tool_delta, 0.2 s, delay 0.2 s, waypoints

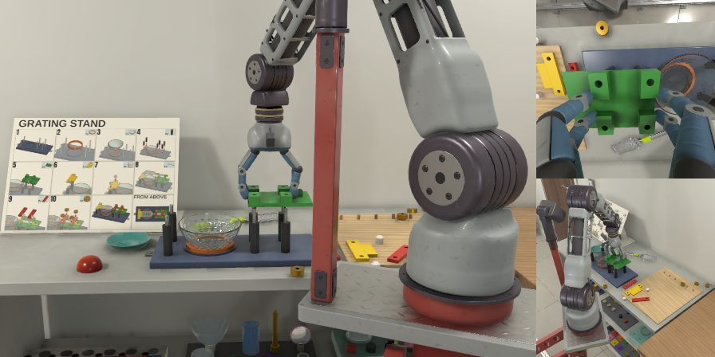R 4 298 1190, 0 100 0, -100 0 -5, 84, tips 18 -50 147, 18 49 147, -18 49 147, -18 -50 147. Base. Camera 1281, 0 22 97, 100 0 0

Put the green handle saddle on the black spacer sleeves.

R500500530499500501486t500525497i500463494m500462494r500539494 B500500500
